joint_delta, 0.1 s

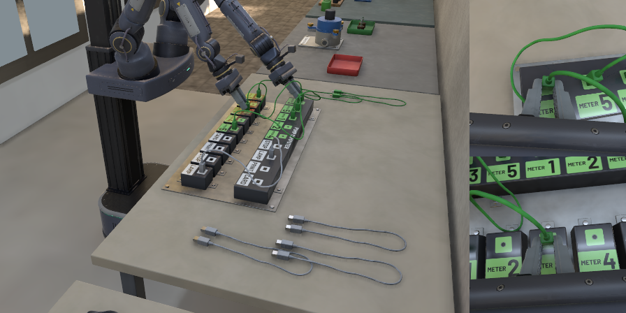R joints -11 36 -25 115 -15 -6 4, 535 -257 72, 58 1 -82, 0 -100 -1, 15. L joints -41 76 -26 62 -29 14 48, 695 -116 73, 69 -15 -71, -21 -98 1, 15. Torso joints 526. Base. Camera 1011 -1706 754, -29 81 -50, 94 33 0

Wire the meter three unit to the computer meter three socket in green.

R506514503496500490501485 L504511500492501498501485 B500500500
